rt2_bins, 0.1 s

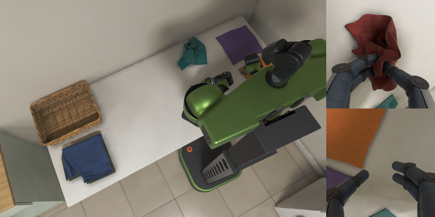R 388 -351 141, 0 0 -100, -57 82 0, 39, tips 0 -28 145, 12 27 147, -12 27 147. L 410 -16 70, 21 35 -91, 34 85 40, 1, tips 0 7 144, 12 -10 146, -12 -12 145. Base. Camera -159 455 1560, 34 -12 -93, -40 -92 -3

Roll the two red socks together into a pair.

0 128 128 128 128 128 128 176 128 128 128 128 128 128 128 128 128 128 127 127 128 128 129 255 128 128 128 128 128 128 128 128 128 128 128 128
